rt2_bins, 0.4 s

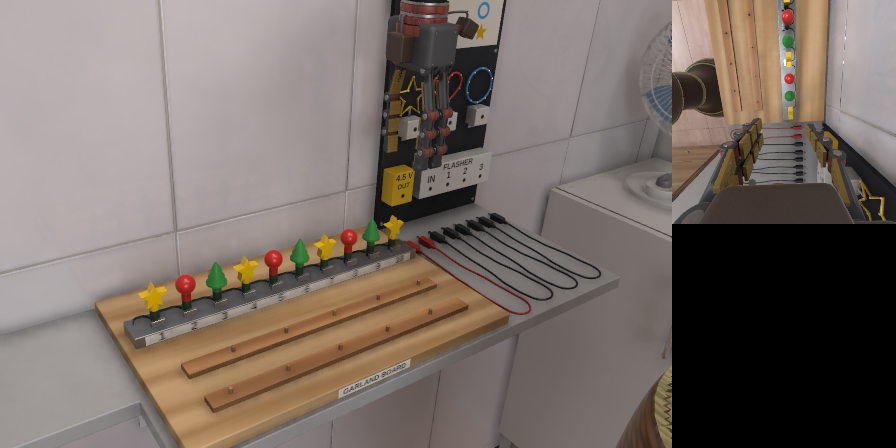R 643 80 209, 0 1 -100, 98 22 0, 69. Camera -124 525 518, 82 -36 -45, -38 -92 5

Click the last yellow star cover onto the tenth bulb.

1 128 128 128 128 128 128 121
